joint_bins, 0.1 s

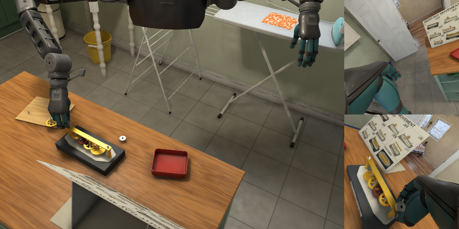R joints 98 78 -123 117 -134 41 -122, 502 -356 108, 0 1 -100, 100 5 0, 18, tips 15 31 123, 24 64 125, 6 64 125, -11 43 56. L joints 55 121 -44 127 103 -55 16, 381 467 377, 0 0 -100, -100 0 0, 96, tips 15 12 123, 21 -106 124, 4 -106 125, -13 -107 122. Torso joints 495. Base. Camera 1291 45 906, -73 0 -68, -3 100 3

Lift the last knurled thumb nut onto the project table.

129 131 129 136 126 134 131 8 128 128 128 128 128 128 128 128 128 128 128 128 128 128 128 128 128 128 128 255 128 128 128 128 128 128 128 128 128 128 128 128 128 128 128 128
